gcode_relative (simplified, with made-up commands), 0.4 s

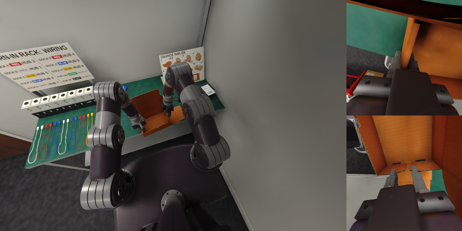R 465 -127 878, -11 10 -99, 98 16 -9, 37. L 430 95 830, 0 -1 -100, 15 -99 1, 19. Base. Camera 5 -21 1655, 48 -16 -86, -32 -95 0

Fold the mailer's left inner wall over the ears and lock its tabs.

T1 G91 G1 X0.0 Y0.0 Z0.0 A0.0 B0.0 C0.0 S38.4
T2 G91 G1 X0.0 Y0.3 Z0.0 A0.0 B0.0 C0.0 S0.0
